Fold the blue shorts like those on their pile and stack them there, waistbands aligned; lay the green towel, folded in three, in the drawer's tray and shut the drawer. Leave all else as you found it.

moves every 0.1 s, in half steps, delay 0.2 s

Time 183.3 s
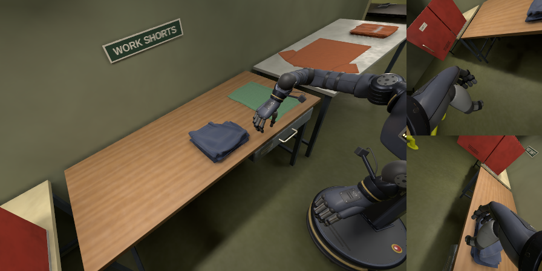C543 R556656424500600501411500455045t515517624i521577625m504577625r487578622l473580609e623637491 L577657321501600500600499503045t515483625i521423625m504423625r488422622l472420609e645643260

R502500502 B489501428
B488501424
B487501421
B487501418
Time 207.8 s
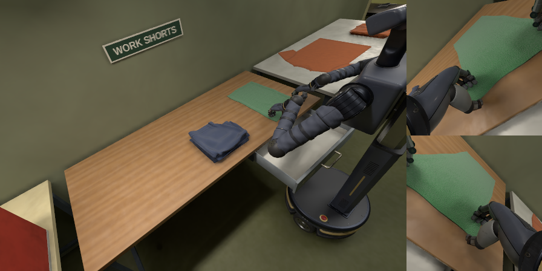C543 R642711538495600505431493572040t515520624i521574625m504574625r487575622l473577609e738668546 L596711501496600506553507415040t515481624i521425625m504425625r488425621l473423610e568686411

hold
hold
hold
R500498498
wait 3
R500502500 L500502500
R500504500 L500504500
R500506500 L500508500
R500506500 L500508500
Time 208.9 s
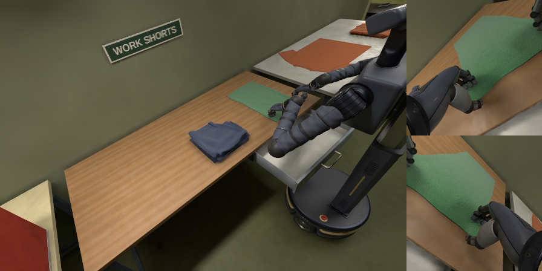C543 R642711538495600505431493572040t515520624i521574625m504574625r487575622l473577609e738668546 L596711501496600506553507415040t515481624i521425625m504425625r488425621l473423610e568686411

R500508500 L500508500
R500508502 L500508500
R498508502 L500510500
hold
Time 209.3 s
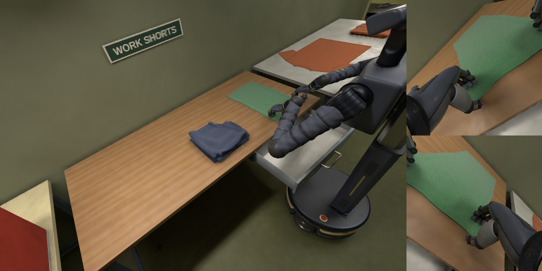C543 R642713538495600505431493572040t515520624i521574625m504574625r487575622l473577609e738669546 L596713501496600506553507415040t515481624i521426625m504425625r488425621l473423610e568687411

R500508502
R500508502t501500501m501500500
L498508500t501501500
hold
Lt501501501
hold
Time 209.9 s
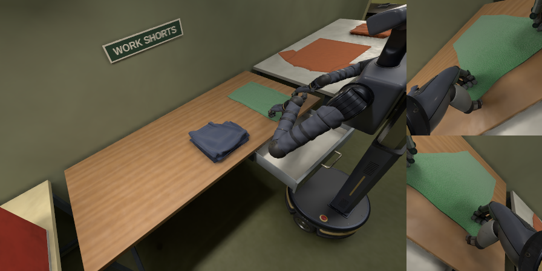C543 R642713538495600505431493572040t514520624i521574625m504574625r487575622l473577609e738669546 L596713501496600506553507415040t515480624i521426625m504425625r488425621l473423610e568687411

Rm500501500
Rt501499500 Lt502501500
Rm499501500
R500508502t501505500i500495500m499495500r500495500l500495500 Lt501495500i500505500m500505500r499504500l500503500
Rt501505500 L498508502t500496500
R498506504i500495500m500495500r500495500l500495500 Lt500495500i500505500m500505500r500504500l500503500
Rt501505500i500495500m500495500r500495500l500495500 L496508504t500495500i500505500m500505500r500504500l500503500
R496508506502502502500t500505500i500495500m500495500r500495500l500495500 Li500505500m500505500r500504500l500503500
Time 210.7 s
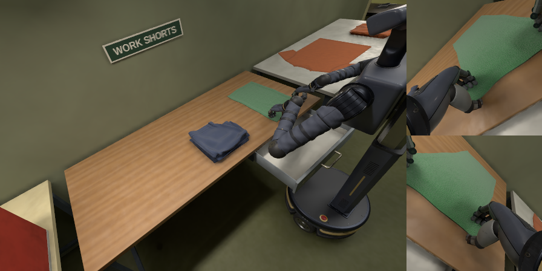C543 R642713538495600505430493572037t514520624i521572626m504572625r487572622l473574609e738669546 L596713501497600506553507415037t515480624i521428626m504428625r487428621l473424610e568687411

Rt500506500i500494500m500495500r500495500l500495500 L496508504t501494500i500506500m500505500r500504500l500504500
R498508504i500494500m500495500r500495500l500495500 L496508504502500502500t500494500i500506500m500505500r500504500l500504500
R498508506t501507500i500494500m500495500r500495500l500495500 Lt500493500i500506500m500505500r500504500l500505500
R498508506t501507500i500494500m500495500r500495500l500495500 L496508502t500492500i500507500m500505500r500504500l500505500
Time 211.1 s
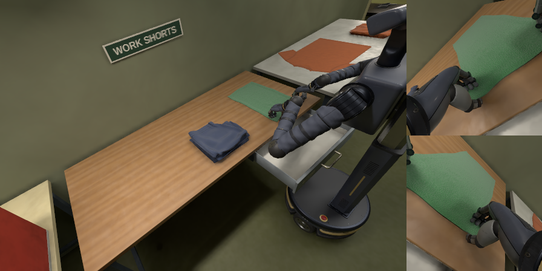C543 R642712538495600505431493572028t514522625i521565626m504566625r487565622l473567609e738669546 L596712501497600506553507415028t515478625i521434626m504434625r487433621l473429610e568687411

R498508506502500500500t501508500i500494500m500494500r500495500l500495500 L496508504t500491499i500507499m500506499r500504500l500506500
R498508506t500509500i500493500m500494500r500495500l500495500 Lt500491499i499509499m500506500r500504500l500506499
R498508506t500509499i500493499m500494499r500494500l500495500 L496508504t500490499i499509499m500506500r500504500l500506499
Rt500510499i500492499m500494500r500494500l500495500 Lt500492499i500507499m500505500r500504500l500505500
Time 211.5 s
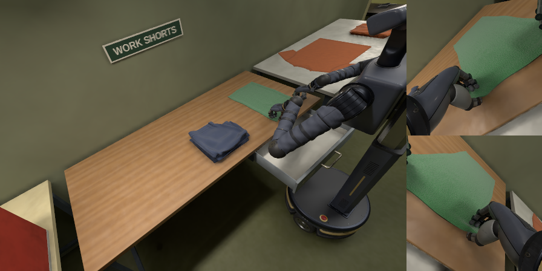C543 R642712539494600505431492572017t515527625i521558626m504560626r487559622l472560609e738669546 L595712502496600507553508415020t515475626i522440626m504440626r487438621l473435610e568686411

R498506506t500509499i500493499m500495500r500494500l500495500 Lt500493500i500507499m500506500r500505500l500504500
R500506504502500500500t500508499m500494500r500494500l500494500 L498508500502500500500t500493499i500507498m500506499r500505500l500504500
Rt500505499m500493500 L498508500t500492499m500506499r500505500l500505500
R502508502t501515496i499493498m501496498 Lt500491499m500506499r500505500l500505500
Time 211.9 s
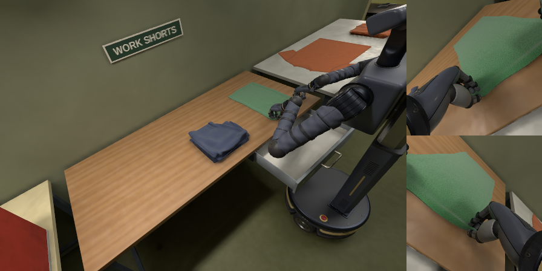C543 R641712539494600506431492572005t515533626i522551626m504553626r487551622l472554609e738669546 L595712502496600507553509415005t515467625i521448626m504446626r487444621l473442609e568687411

Rt503532488i497485493m501492495 Lm500501499r500505500l500505500
Rt505546476i496477488m502488492 Lt500490499r500505500l500504500
Rt506549472i495474486m501486492 Lt500488498r500503500
R500508502i494475486 L496508500
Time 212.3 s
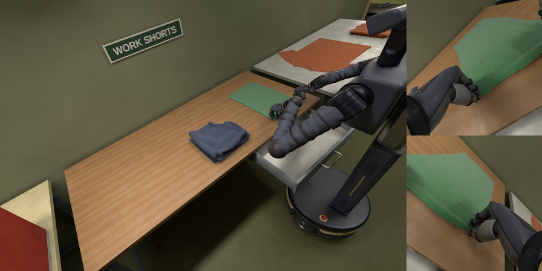C543 R641712539494600507431491572002t516534626i523550626m504552626r487547622l472549609e738669546 L595712503496600509552510415000t515465626i521455624m504449626r487450622l473448609e568686411

Ri495473486 Lt502478492i499507497m500505498
Lt504463482i498515492m501510495
Lt507453471i497522488m501514493
hold
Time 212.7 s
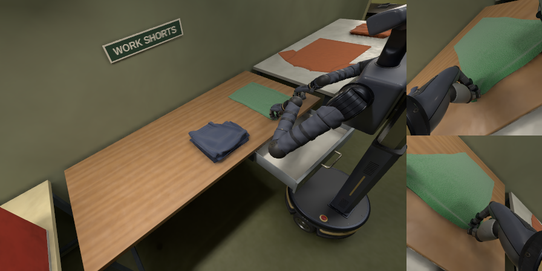C543 R641713540494600507431491572000t516535625i522550626m508551625r487547622l472549609e738669546 L595712502496600508552509415000t514461626i521454624m504448626r487453622l473451609e568687410

L498506500t508458473
hold
hold
R502500500500500500500 L498498500
R502492500 L498490500
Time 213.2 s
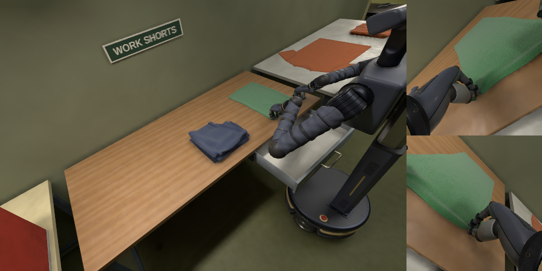C543 R641713540494600507431491572000t516535625i522550626m508551625r487547622l472549609e738669546 L595712502496600509552510415000t513456624i521455624m506447626r487453622l473451609e568686410

R500484502 L500482500
R500474500 L502474500
R500468500 L500468500t509465477
R500470500 L500470500m499515491
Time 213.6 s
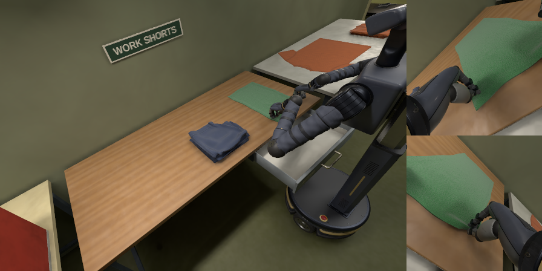C543 R641710540494600507431491572000t516535625i522550626m508551626r487547622l472549609e738669546 L595710502496600508553509415000t511451622i521456623m506447627r487453622l473451609e568686411

R500482500 L500482500
R500494500 Lt504503502i500495502m500504498r500496500l500496500
Lt504507503i501492503m502503499
L500500500i500494502
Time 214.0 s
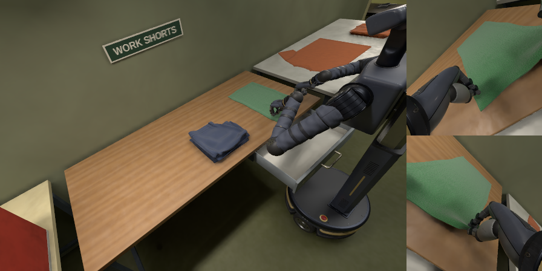C543 R641705540494600507431491572000t516535625i522550626m508551626r487547622l472549609e737667547 L595705503496600508553509415000t511450621i520457623m501447626r487453622l473451609e567685414

Lt505496499i500501499m501506497
Lt505489495i500504498m501507496
Lt505491496i500502499
Lt503497498i501500500m501505497
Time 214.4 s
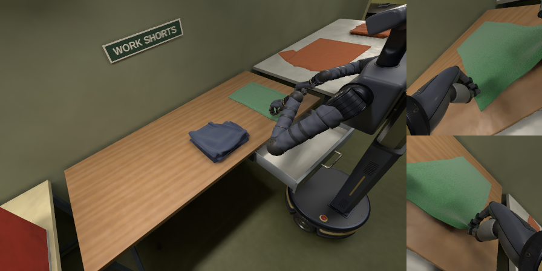C543 R641705540494600507431491572000t516535625i522550626m508551626r487547622l472549609e737667547 L595705503496600508552509415000t511452622i521454624m503446627r487449622l473447609e567685414

Lt502503501i501497502m500504499
hold
Li501497502m500503499
L502500500t502511502i502490503m500494500r500492501l498493502
L504500500498500500500t501527503i503475504m498477502r500481502l498480502
L506500500t502535502i502468503m499475500r500471500l499475501
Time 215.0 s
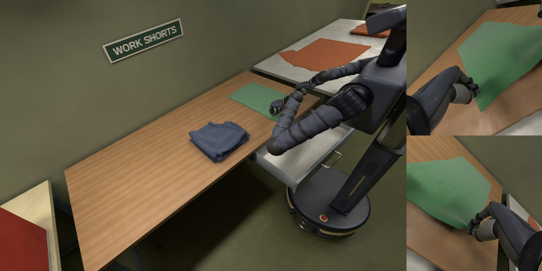C543 R641705540494600507431491572000t516535625i522550626m508551626r487547622l472549609e737667547 L595705503496600508553509415000t511453622i522453625m503446627r487449622l473446609e567685414

L506500500498500500500t501528499i501471499m501477498l501477498
L506502500496500500500t501515499i499481498m502488497r501489499l501486498
L506502500i498488497r500493499l501492498
L506502500498500498500t501502500i498496498
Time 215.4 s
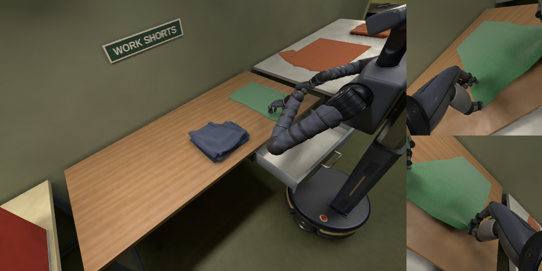C543 R641705540494600507431491572000t516535625i522550626m508551626r487547622l472549609e737667547 L596705503496600507553508415053t513488624i524421629m503418627r487420622l472418610e567685415

L506502500498500498500
L502502500496500498500i499501499
L500504500t501500501
L500504500
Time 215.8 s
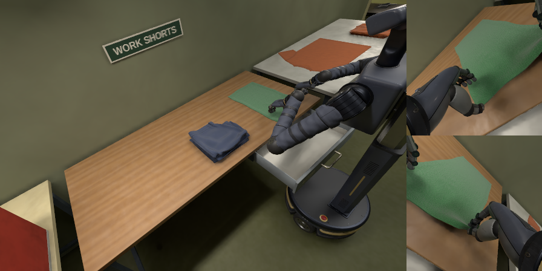C543 R641705540494600507431491572000t516535625i522550626m508551626r487547622l472549609e737667547 L597705503497600504552505415061t514491624i522415626m503415626r487415621l473413609e568686416

L502506500
L500506500
L500508500
L500510500
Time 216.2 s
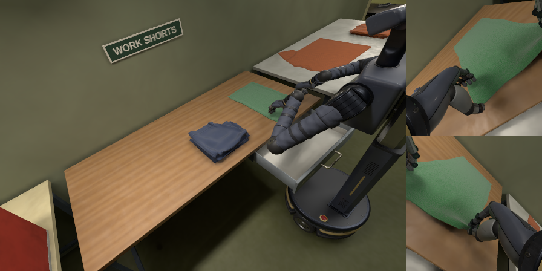C543 R641705540494600507431491572000t516535625i522550626m508551626r487547622l472549609e737667547 L597706503497600503553504415061t515491625i521415625m503415626r487415621l473413609e568686417

L500510500
L500510500
L500510500
L500510500
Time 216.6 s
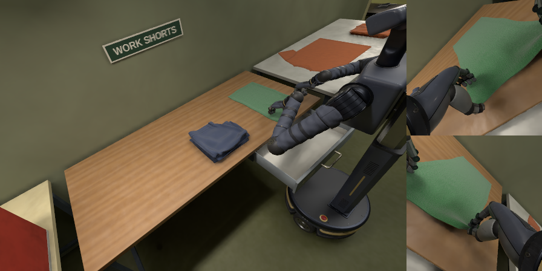C543 R641705540494600507431491572000t516535625i522550626m508551626r487547622l472549609e737667547 L597708503497600504553504415061t515491625i521415625m503415626r487415621l473413609e569687416

L500510498
L500508498
L500508500
hold
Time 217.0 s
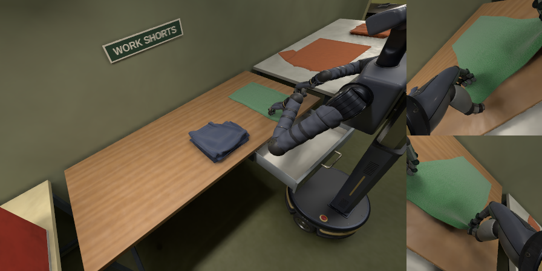C543 R641705540494600507431491572000t516535625i522550626m508551626r487547622l472549609e737667547 L597711503497600504553504415061t515491625i521415625m503415626r487415621l473413609e569687415

hold
hold
L500502500
L500504500
L500508500
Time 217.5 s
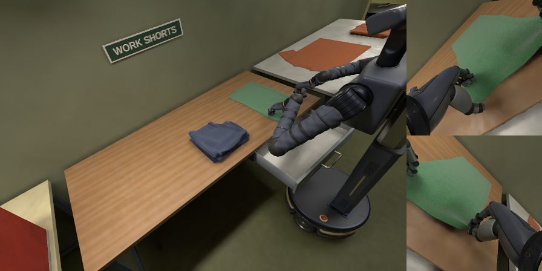C543 R641705540494600507431491572000t516535625i522550626m508551626r487547622l472549609e737667547 L597711503497600504553504415061t515491625i521415625m503415626r487415621l473413609e569687414

L500508500
L500508500
L500508498m501501500
L500510498
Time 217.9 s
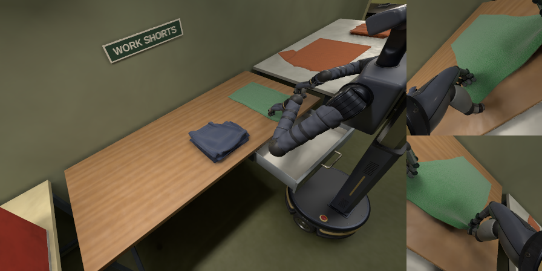C543 R641705540494600507431491572000t516535625i522550626m508551626r487547622l472549609e737667547 L597713503497600504552505415061t515491625i521415625m503415626r487415621l473413609e570688414

R500500500
L500508500
Lt500499499
Li499501500
L500506498
Lm500500499
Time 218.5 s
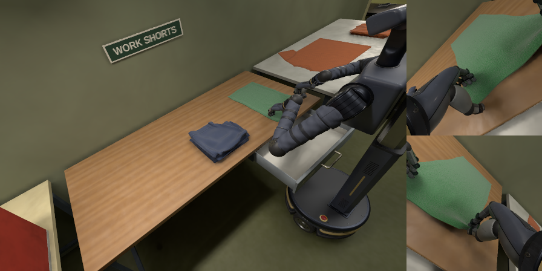C543 R641705540494600507431491572000t516535625i522550626m508551626r487547622l472549609e737667547 L597713503498600504553504415061t515491624i521415625m504416625r487415621l473413609e570688414

hold
Lt501499501
hold
Lt501499501m500501501
L498506500t500494500i500505500m500505501r500505500l500506500
Lt500495500
L498506502i500505500m500505500r500505500l500506500
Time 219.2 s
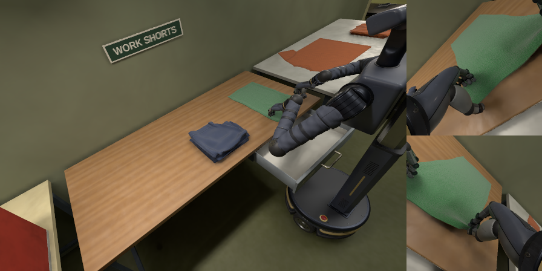C543 R641705540494600507431491572000t516535625i522550626m508551626r487547622l472549609e737667547 L597713503498600504552504415060t515491624i521416625m504416625r487415621l473413609e570688414

Lt500495500i500505500m500505500r500505500l500506500
L496506502502500502500i500505500m500505500r500505500l500506500
L496508502i500505500m500505500r500505500l500506500
Lt500495500i500505500m500505500r500505500l500506500
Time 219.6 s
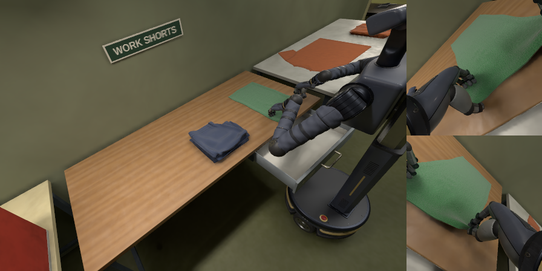C543 R641705540494600507431491572000t516535625i522550626m508551626r487547622l472549609e737667547 L597713503497600504552505415052t515489624i521422625m504421625r487422621l473422609e570688414

L496508502i500505500m500505500r500505500l500505500
L496508504502498502500t500494500i500506500m500505500r500505500l500505500
L496508504i500506500m500505500r500505500l500505500
L496508502i500506500m500505500r500505500l500505500
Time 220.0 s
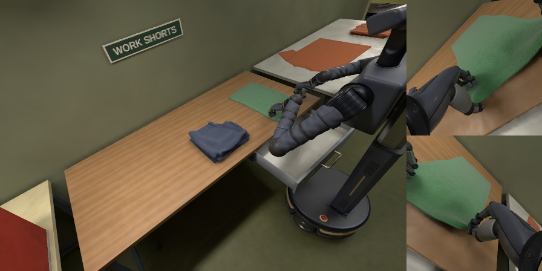C543 R641705539494600507431491572000t516535625i522550626m508551626r487547622l472549609e737667547 L597713503497600504552505415046t515489624i521427626m504427625r487429621l473429609e570688414

L496508502t501493500i500506500m500505500r500505500l500505500
L496508502502500502500t500493500i500507500m500505500r500505500l500505500
L496508502t500492500i500507500m500505500r500505500l500504500
L496508502t500492500i500507500m500505500r500505500l500504500
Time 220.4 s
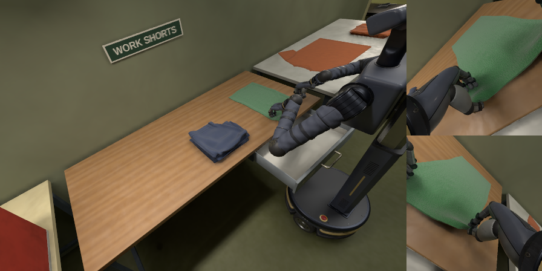C543 R641705539494600507431491572000t516535625i522550626m508551626r487547622l472549609e737667547 L596713504497600505553506415038t515487625i521434626m504433625r487435622l473436609e570688414

L496508502502500502500t500491500i500508499m500505500r500505500l500504500
L496508504t500491500i500508499m500505500r500505500l500504500
L496510502t500490499i500508499m500505499r500505500l500504500
L496510502t501490500i500507500m500505500r500505500l500504500
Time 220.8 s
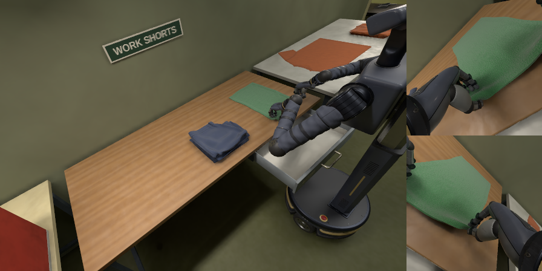C543 R641705540494600507431491572000t516535625i522550626m508551626r487547622l472549609e737667547 L596712505496600506552508415026t514482625i521442626m504439626r487442622l473441609e570688414

L496508502502500502500t501490499i500506499m500505500r500505500l500505500
L496508502t501490499i500507498m500505500r500505500l500505500
Lt500491500m500505500r500506500l500505500
L498508500t500492500m500505500
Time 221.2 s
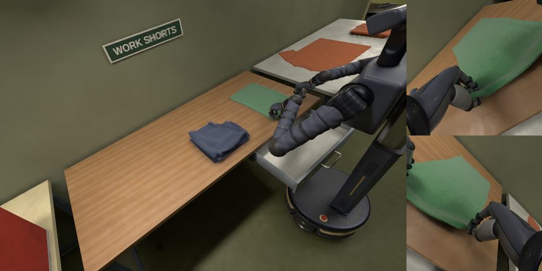C543 R641705540494600507431491572000t516535625i522550626m508551626r487547622l472549609e737667547 L596712505495600507552508415012t515474625i521449626m504446625r487448622l473447609e570688414

L498510500t500491499m500505500
Lt500489499m500505499
L496510500t501487497m500502498
Lt502475492i498510496m500506496
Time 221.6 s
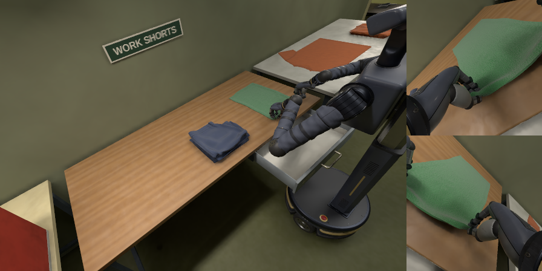C543 R641705539494600507431491572000t516535625i522550626m508551626r487547622l472549609e737667547 L596712505495600507552509415006t515472626i521451625m504450626r487453622l473451609e570688414

Lt503465486i498517493m501509495
Lt503464484i498518491m501510495
hold
hold
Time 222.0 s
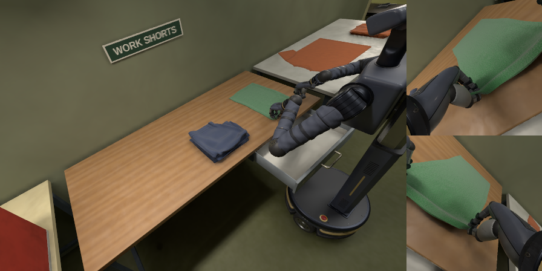C543 R641705540494600507431491572000t516535625i522550626m508551626r487547622l472549609e737667547 L596712505495600507552509415002t515467625i520450625m504450625r487453622l473451609e570688414

hold
R500498500 L498506500i498519492
R502492496 L498496498
R506482492 L498484498
R509474490 L500470498m501510495
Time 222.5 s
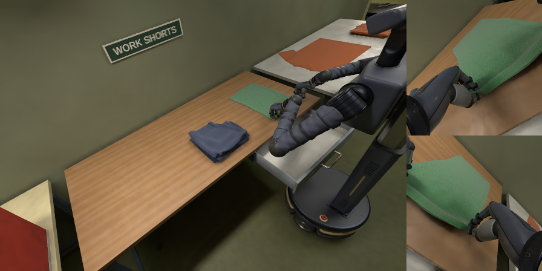C543 R641705539494600507431491572000t516535625i522550626m508551626r487547622l472549609e737667547 L595713505495600508552509415001t516466625i521449626m504451625r487453622l473451609e570688413

R509470489 L502460496i499519491
R509466489 L502456496
R509464490 L500454496
R506462492 L502452494
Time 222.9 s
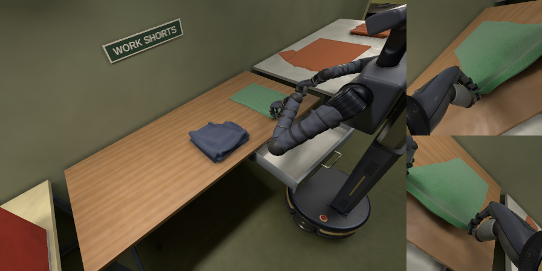C543 R643700538494600507431491572000t516535625i522550626m509551626r487547622l472549609e737666548 L596707504495600507552509415001t516466625i520450626m504451625r487453622l473451609e569687415

R507460490e491480511 L502450494
R507458490 L504450496
R506458492 L504450496
R504458494 L502452494
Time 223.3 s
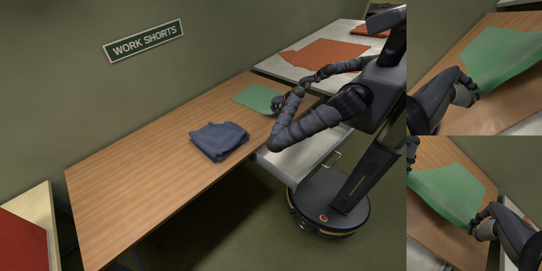C543 R644692536493600507431491572000t516535625i522550626m509551626r487547622l472549609e736663550 L596697503495600507552509415001t516466625i520449626m504451625r487453622l473451609e567685419

R504458494 L502454494
R502462496 L504456494e490482529
R500464498 L504460494
R500468500 L502464496
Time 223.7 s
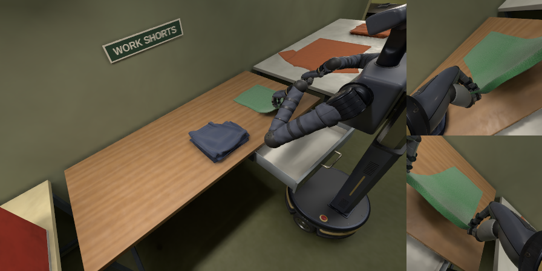C543 R646683534494600507431491572000t516535625i522550626m509551626r487547622l472549609e734660552 L597687502495600507552509415001t516466625i520449626m504451625r487453622l473451609e566682425

R500474500 L502470496e491480519
R500484500 L502482498e489482511
R500494500 Le494490504
hold
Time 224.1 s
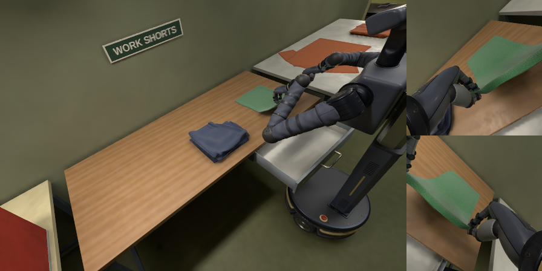C543 R646676534494600507431491572000t516535625i522550626m509551626r487547622l472549609e731657554 L597679501495600507552509415001t516466625i520449626m504451625r487453622l473451609e565678430

hold
hold
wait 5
R496500508 L496502506
R489502515 L489506511
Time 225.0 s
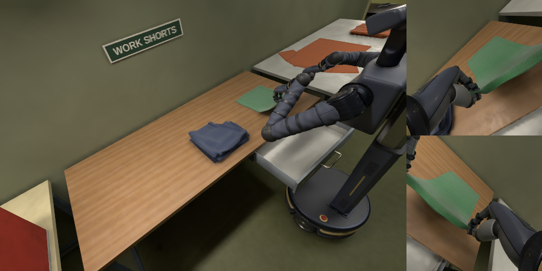C543 R645676534494600507431491572000t516535625i522550626m509551626r487547622l472549609e731657554 L597678501495600507552509415001t516466625i520449626m504451625r487453622l473451609e564677431

R483504521 L485508517
R479504523 L483508519
R478506525 L481508519
R478508527 L481510521
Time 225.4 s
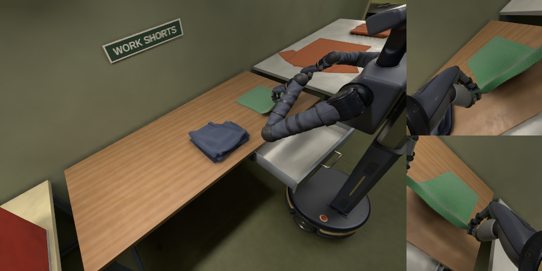C543 R643676537494600507431491572000t516535625i522550626m509551626r487547622l472549609e730657554 L595680504495600507552509415001t516466625i520449626m504451625r487453622l473451609e564677430

R478510527 L481514521
R476512529 L481516521
R474514529 L481516521
R474516529 L481516523
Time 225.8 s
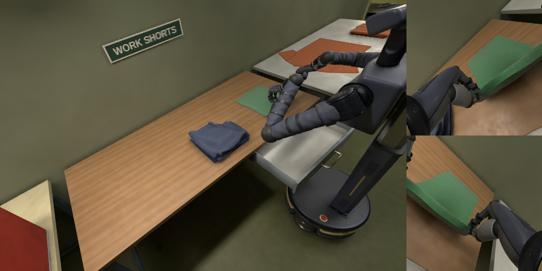C543 R638678543494600507431491572000t516535625i522550626m509551626r487547622l472549609e729657554 L591682509495600507552509415001t516466625i520449626m504451625r487453622l473451609e563677430

R476516529500500500500e492498502 L479520523498498498500
R476518529498500498500 L479522523
R476522529496502498500 L479522523496498498500
R476526529496502498500 L479524523496498498500
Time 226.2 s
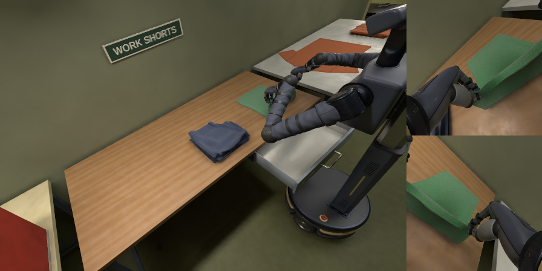C543 R633681549494600506431491572000t516535625i522550626m509551626r487547622l472549609e727658554 L587686514496600506553507415001t516466625i520449626m504451625r487453622l473451609e563677429

R478530529496502496500 L481526521496500496500
R478534527496502496500 L483530519496500496500
R479536523496500496500 L481530519496498498500
R481536523496500496500 L483528519496498498500
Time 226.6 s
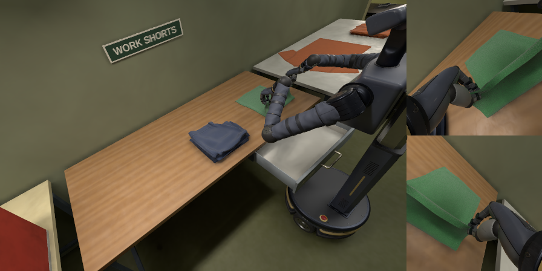C543 R628687555497600503432496573000t516535625i522550626m508551626r487547622l472549609e724659554 L583692518498600503554503416001t516466625i520449626m504451625r487453622l473451609e564678430

R481534523496502496500 L485528517494498496500
R483534521494502496500 L485528515492498496500
R483532519492500494500 L485526515492498496500
R483532517492502494500 L487526513490500493500
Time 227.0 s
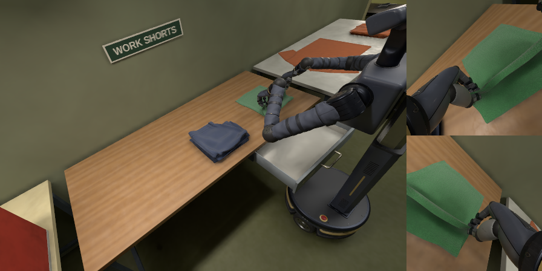C543 R624695560501600500432501574000t516535625i522550626m508551625r487547622l472549609e720662553 L579698522501600499555498416001t516466625i520450626m504452625r487453622l473451609e565679431

R485530517492502494500 L489526511490500493500
R487530515490500491500 L489524511492498494500
R489528515492500492500 L491522510492498494500
R489528511494502494500 L492520508492498496500
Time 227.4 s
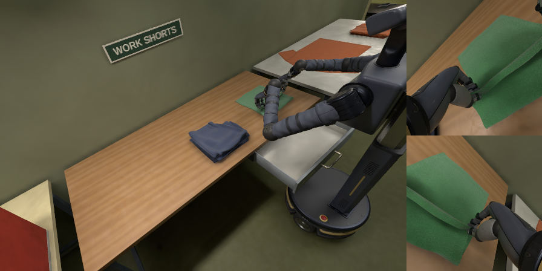C543 R621702564506600493433509574000t516535625i522550626m508551625r487547622l472549609e715664552 L577704525505600492555490417001t516466625i520450626m504452625r487453622l473451609e566679434

R491526510494502494500 L494520508492500496500e499494510
R492522508494500496500 L494518506494500496500
R496512506496500498500 L496510504
hold
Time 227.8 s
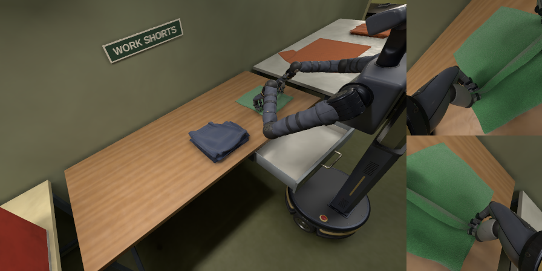C543 R619708566511599488434516574000t516535625i522550626m508551625r487547622l472549609e711665552 L575708526509599486555483418001t516466625i520450626m504452625r487453622l473451609e567678436

hold
hold
R502500502 L502500500
R506500504 L506500504
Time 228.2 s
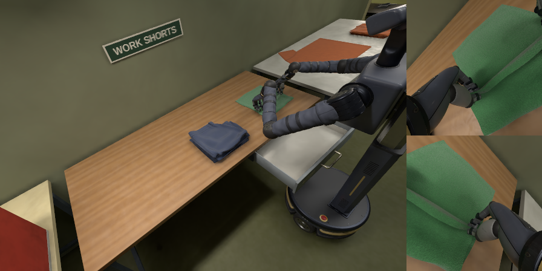C543 R618709566511598487434517573000t516535625i522550626m508551625r487547622l472549609e710665551 L575709527510599486555483418001t516466625i520450626m504452625r487453622l473451609e567678437

R508500506 L508500504
R508500506 L506500504
L504500502
hold
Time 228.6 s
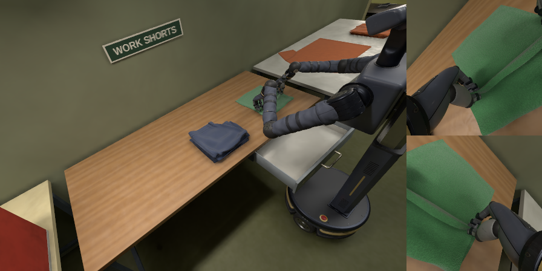C543 R619709567511598487434517573000t516535625i522550626m508551625r487547622l472549609e710665551 L576709527510599486555483418001t516466625i520450626m504452625r487453622l473451609e568678438

hold
Rt505546474i496474486 Lt503466485m500508496
Rt502532485i498487494m496496497r499509501l498507502 Lt502478492i500507497m500499499r499491501l497492502
Rt499501497i499511500m496514500r499520502l497519502 Lt500503499i501483502m500483501r499479502l497478502
Rt499479499i500528500m497528500r498531500l500530500 L500500500t499521500i501471500m499466502r498467501l499471500
